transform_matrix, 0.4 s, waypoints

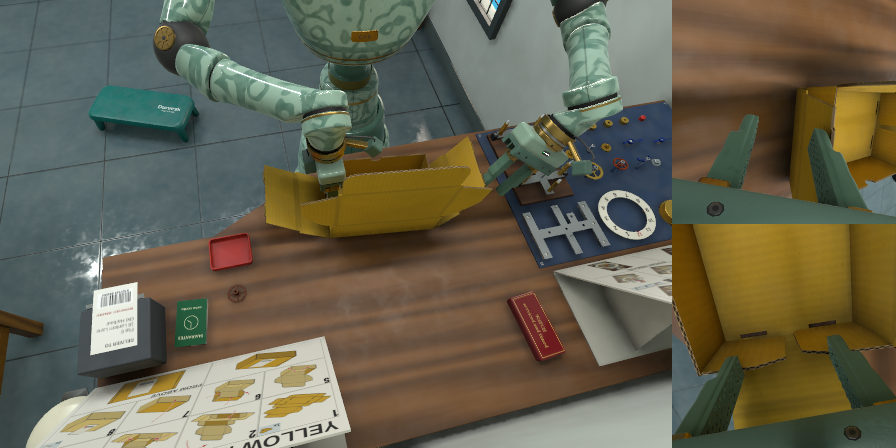R 456 -112 84, 2 4 -100, 100 6 2, 69. L 507 214 117, 22 -54 -81, -16 -84 52, 42. Base. Camera 867 -164 757, -43 7 -90, 12 99 2
right matrix: -0.062 0.998 0.020 0.456 0.997 0.061 0.040 -0.112 0.039 0.023 -0.999 0.084; gripper: 0.069
left matrix: 0.962 -0.159 0.221 0.507 -0.015 -0.841 -0.541 0.214 0.272 0.517 -0.812 0.117; gripper: 0.042
base: 0.000 0.000 0.000

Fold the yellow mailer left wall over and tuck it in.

right matrix: -0.063 0.998 0.001 0.458 0.997 0.063 0.040 -0.113 0.040 0.004 -0.999 0.075; gripper: 0.071
left matrix: 0.963 -0.157 0.221 0.509 -0.021 -0.855 -0.518 0.153 0.270 0.494 -0.826 0.117; gripper: 0.074
